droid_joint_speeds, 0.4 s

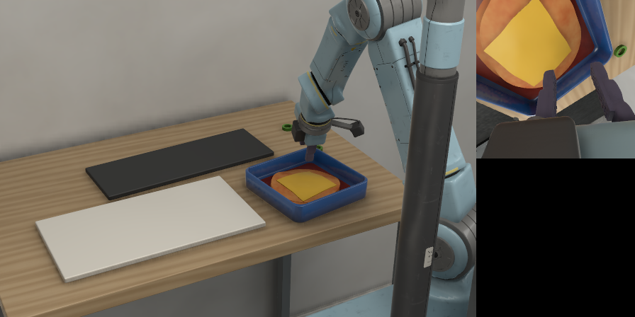R joints -25 19 -27 127 4 20 -86, 502 -4 90, 33 -10 -94, 90 -26 34, 38. Torso joints 503. Camera -763 842 888, 78 -41 -47, -47 -88 -1

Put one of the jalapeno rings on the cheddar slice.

[0.70, 0.50, 0.24, -1.00, -0.10, 1.15, -0.90, 0.48, 0.001]
